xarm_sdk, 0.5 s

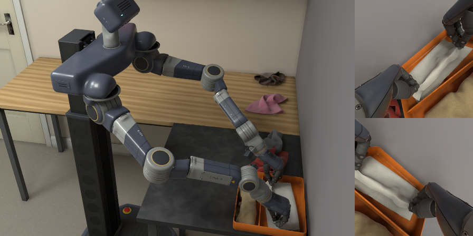R 721 -211 41, 1 6 -100, 97 22 2, 0, tips 14 41 125, 19 50 125, 4 51 126, -13 47 122, -27 49 109. L 684 -22 42, 2 -6 -100, -100 6 -3, 0, tips 14 -46 124, 21 -50 126, 5 -48 126, -12 -47 122, -28 -49 109. Base. Camera 689 -1295 1129, -25 81 -54, 96 29 -1
right.set_servo_cartesian([720.9, -211.2, 40.5, 178.6, -3.0, 102.9])
right.set_gripper_position(0)
right.move_thumb(14.3, 41.2, 124.9)
right.move_index(18.5, 49.5, 125.2)
right.move_middle(3.8, 51.5, 126.4)
right.move_ring(-12.6, 47.3, 121.8)
right.move_little(-27.3, 49.2, 108.8)
left.set_servo_cartesian([684.4, -21.7, 42.4, -178.5, -3.1, -93.2])
left.set_gripper_position(0)
left.move_thumb(13.7, -46.2, 123.8)
left.move_index(21.3, -50.5, 125.7)
left.move_middle(4.5, -48.0, 125.9)
left.move_ring(-12.2, -47.1, 121.8)
left.move_little(-28.0, -49.2, 108.8)
base.move(0.0, 0.0, 0.0)

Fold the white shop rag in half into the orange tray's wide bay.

right.set_servo_cartesian([721.0, -211.3, 40.6, 178.6, -3.0, 102.9])
right.set_gripper_position(252)
right.move_thumb(15.5, 25.2, 124.3)
right.move_index(20.6, 68.0, 125.3)
right.move_middle(4.0, 68.3, 124.9)
right.move_ring(-12.9, 68.4, 121.8)
right.move_little(-27.8, 70.1, 109.3)
left.set_servo_cartesian([684.5, -21.8, 42.4, -178.5, -3.1, -93.2])
left.set_gripper_position(250)
left.move_thumb(14.7, -25.7, 124.3)
left.move_index(21.4, -68.1, 125.9)
left.move_middle(3.7, -68.5, 125.0)
left.move_ring(-12.6, -67.4, 121.7)
left.move_little(-27.6, -69.6, 109.0)
base.move(0.1, 0.0, 0.0)
